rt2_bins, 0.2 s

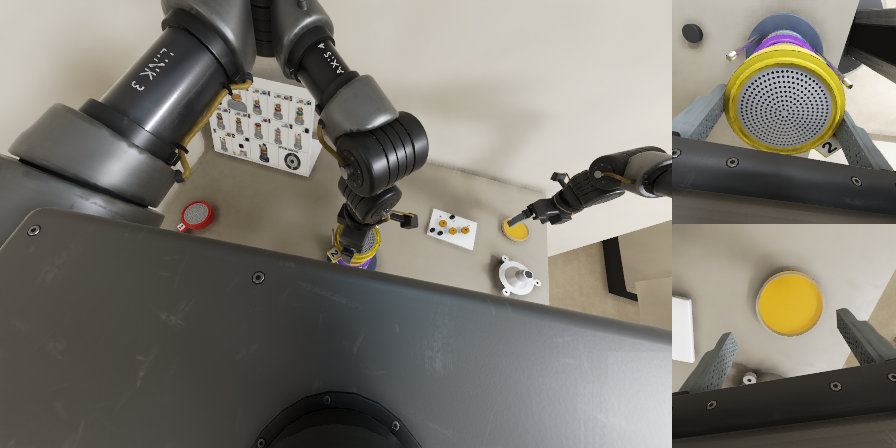R 525 -549 78, 0 0 -100, 29 -96 0, 102. L 293 -1 254, 0 0 -100, -98 22 0, 105. Base. Camera 107 11 750, 39 8 -92, 20 -98 0

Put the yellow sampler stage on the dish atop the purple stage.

0 128 128 128 128 128 128 19 128 128 101 128 128 128 35 128 128 128
